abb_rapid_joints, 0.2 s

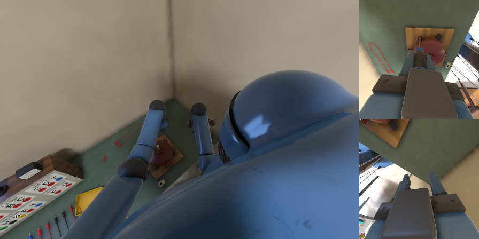R joints 31 -4 117 0 -113 -80, 353 -380 201, 0 0 -100, 75 -66 0, 52. L joints -47 44 47 0 -91 -50, 486 -223 213, 0 0 -100, -99 12 0, 30. Torso joints 817. Base. Camera 87 -45 951, 44 -35 -83, -62 -78 0
T_ROB_R: MoveAbsJ [31.1,-4.2,116.8,0.0,-112.6,-80.1], vmax, fine, tool0;
T_ROB_R: g_MoveTo 51.6;
T_ROB_L: MoveAbsJ [-47.3,44.4,46.7,-0.2,-91.1,-49.5], vmax, fine, tool0;
T_ROB_L: g_MoveTo 29.8;
Set_torso [816.9];
Set_base [0.0,0.0,0.0];

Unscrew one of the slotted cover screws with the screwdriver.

T_ROB_L: MoveAbsJ [-47.3,44.7,45.2,-0.2,-90.1,-49.5], vmax, fine, tool0;
T_ROB_L: g_MoveTo 20.1;
Set_base [0.0,0.1,0.0];
